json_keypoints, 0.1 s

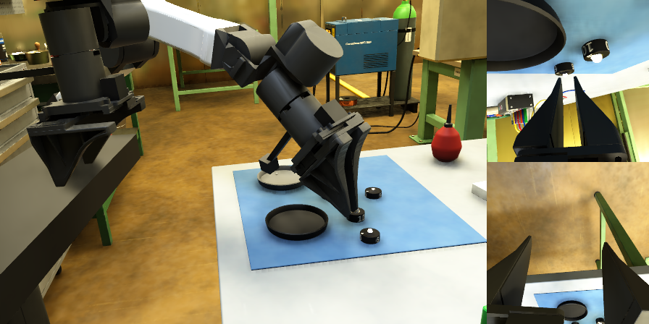R 245 -58 114, 5 0 -100, 6 100 0, 75. L 605 -50 36, 58 -46 -68, 69 72 10, 13. Camera 522 -579 312, -9 93 -36, 99 7 -7
{"right": {"points": [238.2, -57.9, 233.8, 241.8, -105.8, 114.0, 247.4, -11.0, 113.9]}, "left": {"points": [536.3, 5.1, 116.9, 616.7, -38.1, 37.2, 594.0, -61.8, 34.0]}}

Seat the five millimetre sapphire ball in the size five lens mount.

{"right": {"points": [238.4, -57.7, 233.8, 241.9, -105.7, 114.1, 247.5, -10.9, 113.9]}, "left": {"points": [523.2, 29.6, 137.9, 601.3, -6.4, 52.5, 580.2, -31.6, 50.2]}}
